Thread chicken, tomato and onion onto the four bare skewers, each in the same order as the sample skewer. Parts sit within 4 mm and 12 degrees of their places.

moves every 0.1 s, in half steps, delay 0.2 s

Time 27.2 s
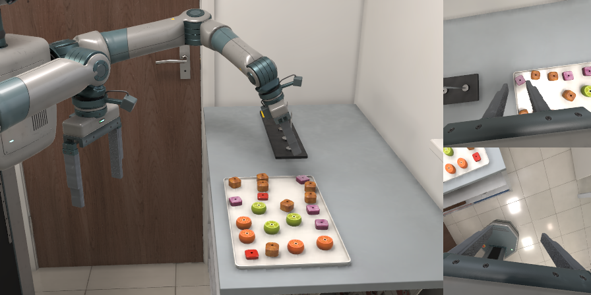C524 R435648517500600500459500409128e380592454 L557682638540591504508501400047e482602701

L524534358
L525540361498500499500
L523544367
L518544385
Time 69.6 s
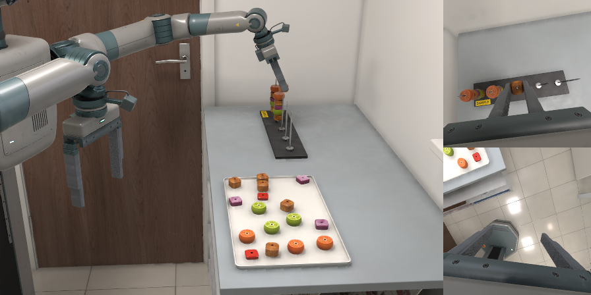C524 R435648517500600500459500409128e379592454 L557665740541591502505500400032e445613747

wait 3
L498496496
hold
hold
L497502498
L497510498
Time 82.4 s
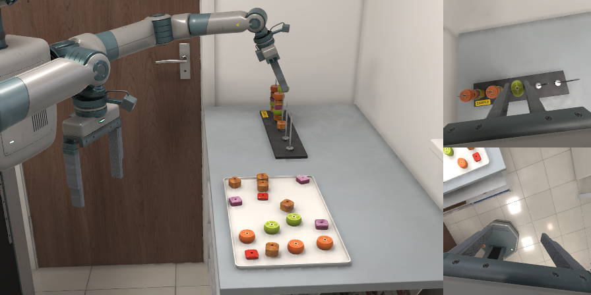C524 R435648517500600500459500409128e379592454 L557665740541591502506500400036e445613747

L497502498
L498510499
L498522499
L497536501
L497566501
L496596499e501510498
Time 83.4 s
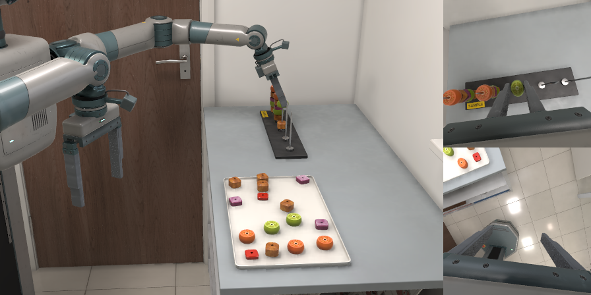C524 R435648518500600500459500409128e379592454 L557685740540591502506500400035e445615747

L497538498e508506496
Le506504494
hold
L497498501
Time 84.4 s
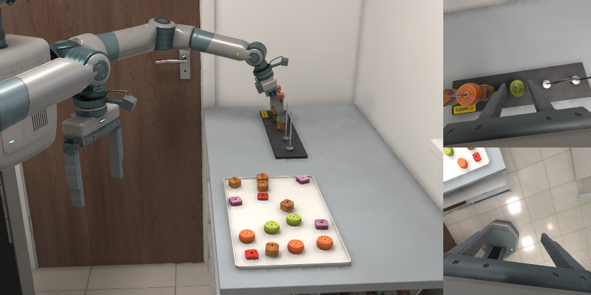C524 R435648517500600500459500409128e379592454 L557694740540592502506500400056e446617746

L463378483
L462370460
L464378435
L470402404500502500500
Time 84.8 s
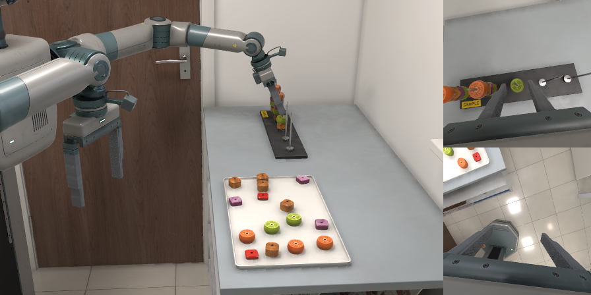C524 R435648518500600500459500409128e379592454 L553680738541591502506500400056e441615750

L478430380
L486458361
L493480351500502500500e548478464
L498496347e555474460
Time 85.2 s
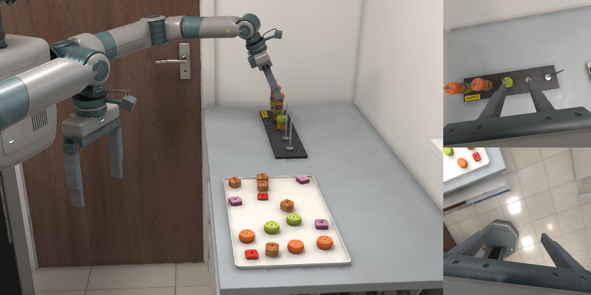C524 R435648517500600500459500409128e379592454 L549666724541591502505500400056e442614749

L502506348500504500500
L504512349
L505518347
L506522349500504500500
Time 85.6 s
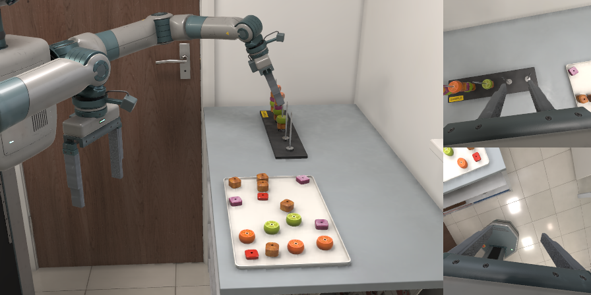C524 R435648517500600500459500409128e379592454 L550665701541591502504500400056e451610743

L506524349500504500491
L509526348e578486417
L511528349e579486409
L512530350498504499500e578488403
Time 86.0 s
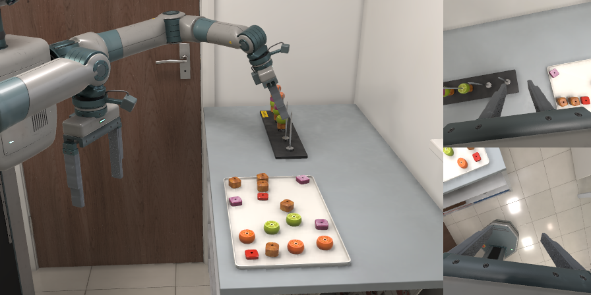C524 R435648517500600500459500409128e379592454 L551668680541591502503501400047e459608735

L514532351e573490400
L516532352498504499500
L516532352
L517532351500504500500
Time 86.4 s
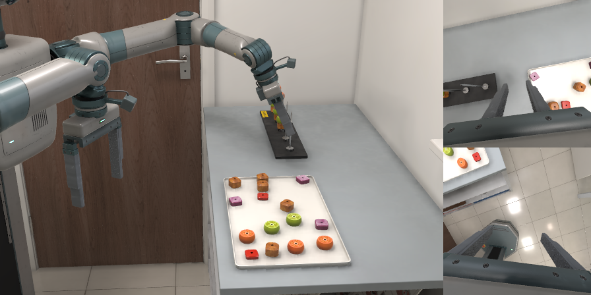C524 R435648517500600500459500409128e379592454 L554674654541591501501500400047e473606717

L519532352500504500500
L519532352
L520532353498504499500
L522534354e545514359
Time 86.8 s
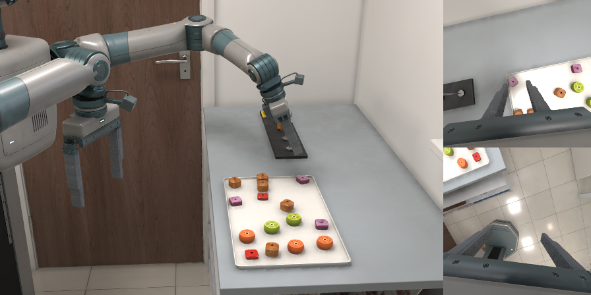C524 R435648517500600500459500409128e379592454 L557680631540591500499501400047e483607699

L525534353e538518355
L525534353
L526534355498504499500
L525538356
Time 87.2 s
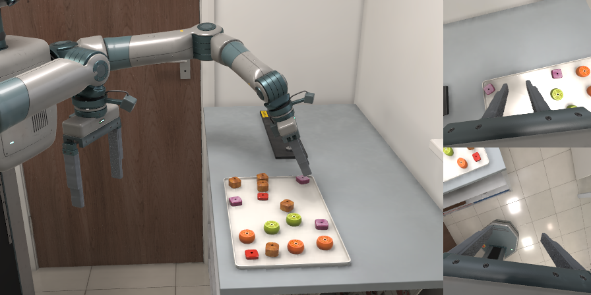C524 R435648517500600500459500409128e379592454 L562685609540592499498500400047e490609678

L526542362
L520540382499502497500
L516536407
L509524443
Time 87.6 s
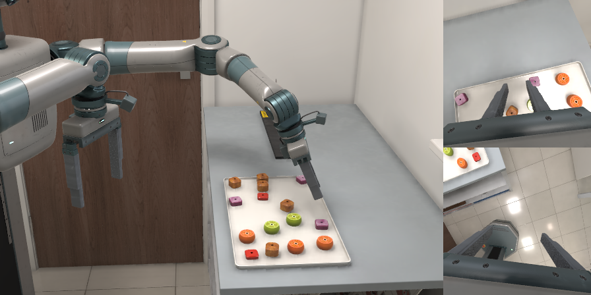C524 R435648517500600500459500409128e379592454 L566691589540592498497500400047e492613660

hold
hold
hold
hold
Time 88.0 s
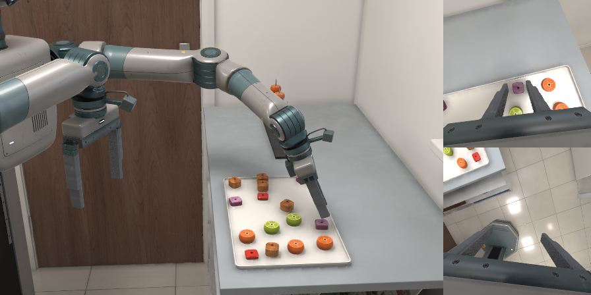C524 R435648517500600500459500409128e379592454 L568696577541591498496500400047e491618646

hold
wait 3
L498498506
hold
hold
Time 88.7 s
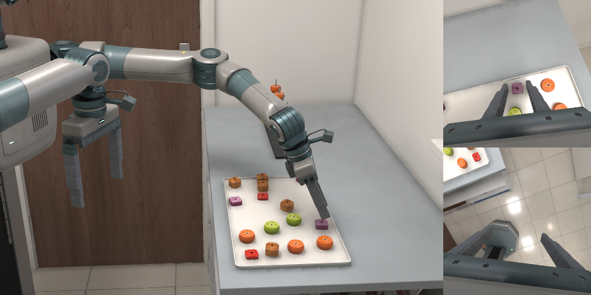C524 R435648517500600500459500409128e379592454 L568696577541591498496500400047e491618646

hold
hold
L499524502500502500500
L499548502500502500497
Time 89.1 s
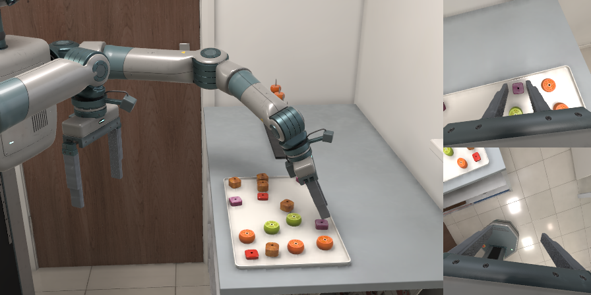C524 R435648517500600500459500409128e379592454 L568696577541591498496500400047e491618647

L499560502
L500550500500502500497
L497530501
L497512501500500500497
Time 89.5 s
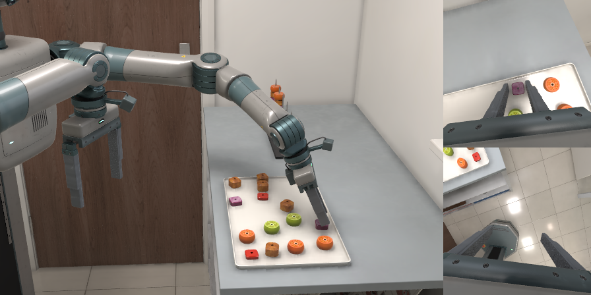C524 R435648517500600500459500409128e379592454 L568704577541591498495500400041e491622646

L497502501
L497498501500500500497
hold
L497498501500500500497
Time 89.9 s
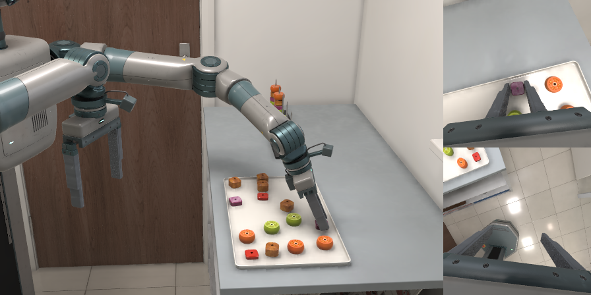C524 R435648517500600500459500409128e379592454 L568705577540591498495500400035e491624645

hold
L497498501500500500497
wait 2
L498498503
hold
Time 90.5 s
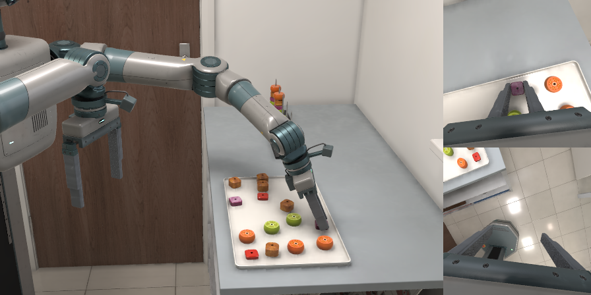C524 R435648517500600500459500409128e379592454 L568706577540591498495500400033e491624645

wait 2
L498472503
L497446508
L490418534
L480408566
L474412601500498500500e504440610
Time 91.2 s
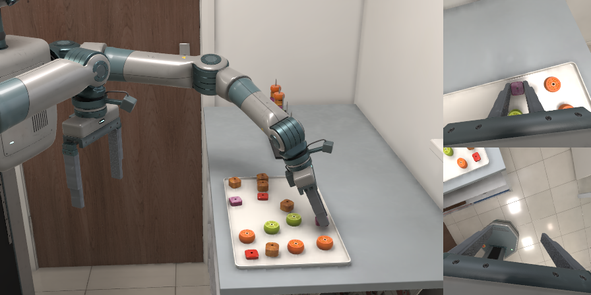C524 R435648517500600500459500409128e379592454 L568700578540591498495500400033e491620648

L472422623e498444626
L471434634500496500500
L471444642
L474450645
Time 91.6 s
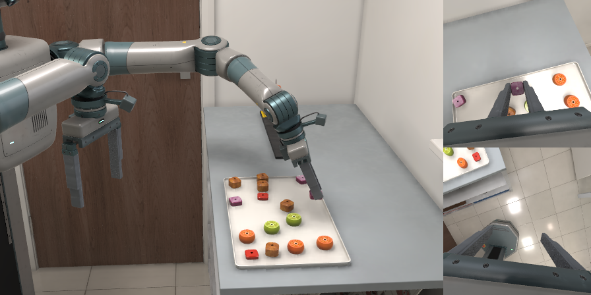C524 R435648517500600500459500409128e379592454 L564687594541591498496500400033e491611667

L475454647
L477456648501496503500
L479458649
L481460648e455484616
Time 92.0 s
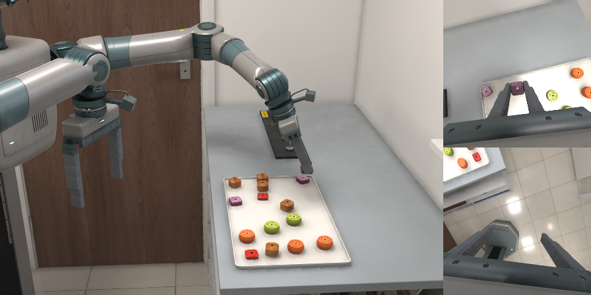C524 R435648517500600500459500409128e379592454 L561680617541591499497500400033e487607689

L483462649500496500500
L484462648500496500500
L486464649
L489464648502496501500
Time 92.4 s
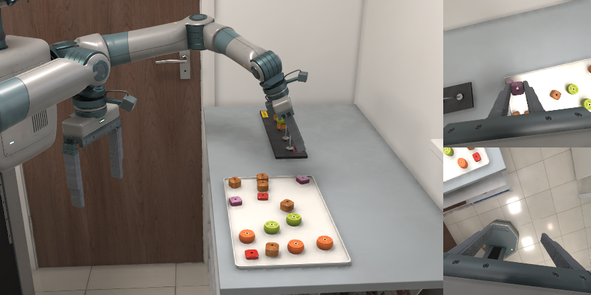C524 R435648517500600500459500409128e379592454 L558674640541591499499500400033e479605708

L489468648
L490468649502496501500
L490470649500496500500e438504579
L493470649500496500500
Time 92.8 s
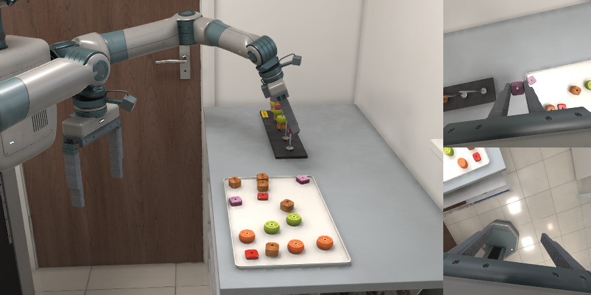C524 R435648517500600500459500409128e379592454 L557669663541591500500500400033e469606724

L495472650500496500500
L495474650
L497476649500496500500
L499478650
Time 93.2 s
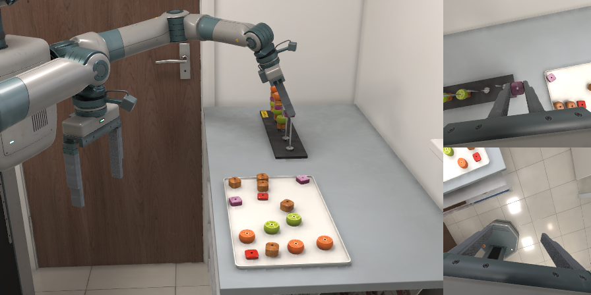C524 R435648517500600500459500409128e379592454 L556665686541591501502500400033e459607735

L499480650
L501486651502496501500
L501490651
L504498651
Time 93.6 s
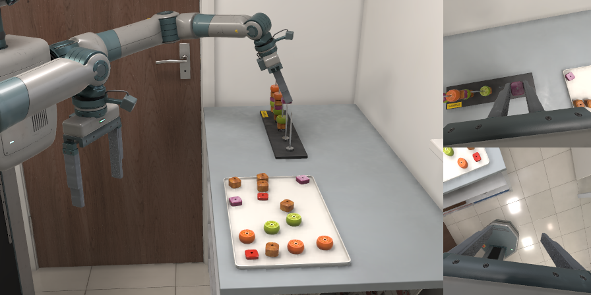C524 R435648517500600500459500409128e379592454 L556662710540591501504499400033e451610742

L504506646501498498500
L504512625501498498500
L502516599
L500512562
